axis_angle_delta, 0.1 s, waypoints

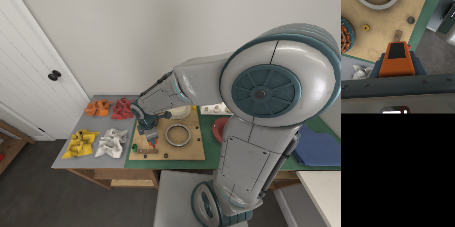R 283 281 179, 0 0 -100, -87 -49 0, 42. Base. Camera 0 158 717, 64 7 -77, 10 -99 0

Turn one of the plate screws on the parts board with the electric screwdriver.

position: 0.1 -0.1 0.1; rotation: -0.45 0.56 0.70 0.5; gripper: 3.2
base: 0.0 0.0 0.0
